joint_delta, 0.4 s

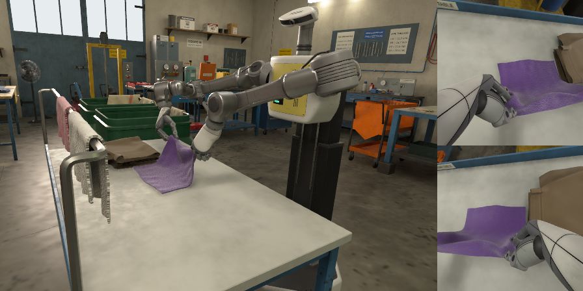R joints 41 64 -40 115 88 -75 79, 558 -222 928, -48 61 -63, 74 -10 -66, 0, tips 19 53 131, 20 64 136, 4 57 133, -11 55 131. L joints 81 53 -90 117 84 -46 110, 557 18 929, -48 -61 -63, -74 -10 66, 0, tips 18 -47 133, 25 -61 135, 5 -55 135, -11 -53 131. Torso joints 720. Base. Camera 1077 911 1236, -53 -81 -26, -84 54 4

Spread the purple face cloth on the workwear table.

R453518494546497513521500t503525485i502477490m501493497 L466504487544459506547500t504469482i497518492m501510494
